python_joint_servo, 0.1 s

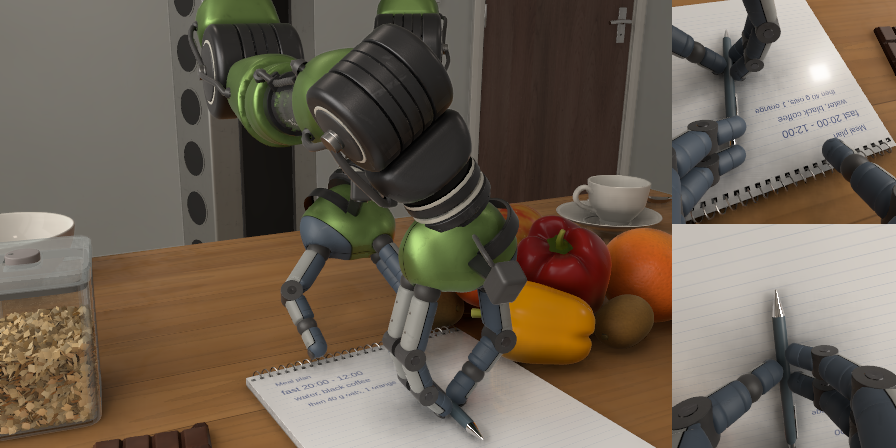R joints 23 43 54 37 -95 95, 685 -408 23, -2 -5 -100, -39 -92 5, 2, tips 0 -10 144, 12 10 146, -12 9 146. L joints -48 45 40 49 -45 60, 582 -404 30, 57 -44 -69, -61 -79 0, 55, tips 0 37 145, 12 -35 146, -12 -35 146. Torso joints 503. Camera 997 -817 303, -70 66 -28, 68 73 -1
right.servo_j([0.394, 0.749, 0.945, 0.650, -1.659, 1.653])
right.gripper.move(0.002)
right.move_thumb(0.000, -0.010, 0.144)
right.move_index(0.012, 0.010, 0.146)
right.move_middle(-0.012, 0.009, 0.146)
left.servo_j([-0.844, 0.782, 0.695, 0.851, -0.787, 1.041])
left.gripper.move(0.055)
left.move_thumb(0.000, 0.037, 0.145)
left.move_index(0.012, -0.035, 0.146)
left.move_middle(-0.012, -0.035, 0.146)
torso.move(0.503)

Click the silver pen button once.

right.servo_j([0.395, 0.750, 0.926, 0.646, -1.648, 1.645])
right.gripper.move(0.000)
right.move_thumb(0.000, -0.006, 0.143)
right.move_index(0.012, 0.006, 0.145)
right.move_middle(-0.012, 0.005, 0.144)
left.servo_j([-0.839, 0.821, 0.612, 0.888, -0.763, 0.990])
left.move_thumb(0.000, 0.037, 0.146)
left.move_index(0.012, -0.035, 0.147)
left.move_middle(-0.012, -0.035, 0.147)
